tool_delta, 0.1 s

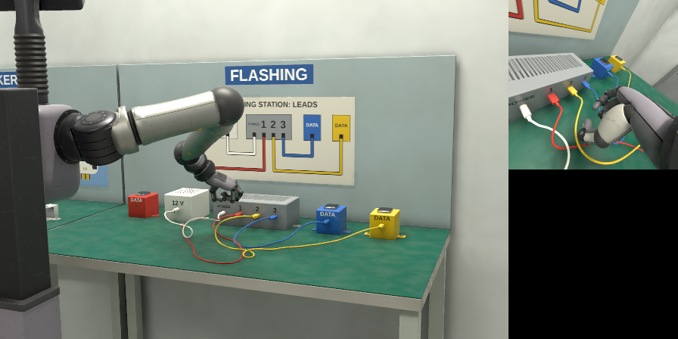R -84 355 1704, 2 90 43, 100 1 -6, 12, tips 15 22 90, 14 57 92, 5 36 62, -8 34 55. Base. Camera 452, 0 15 99, 100 2 0

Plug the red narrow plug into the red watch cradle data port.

R500500500500500500501t500500500i500501500m500500500r500500500 B501529500
